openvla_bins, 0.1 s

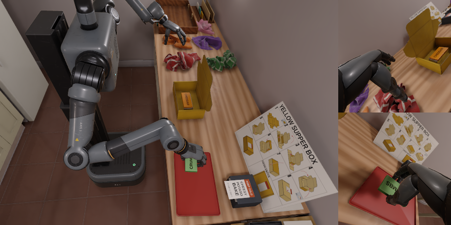R 100 206 880, -5 62 78, 100 4 3, 49, tips 17 13 124, 26 78 124, 6 78 124, -15 78 121. L 34 -440 1235, 12 76 64, -96 -9 28, 96, tips 17 12 122, 29 -106 123, 6 -107 125, -18 -107 121. Base. Camera 1743, 6 -62 -78

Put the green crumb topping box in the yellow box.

129 112 138 127 127 126 91 128 128 128 128 128 128 128 128 128 128 128 128 128 128 128 128 128 128 255 128 128 128 128 128 128 128 128 128 128 128 128 128 128 128
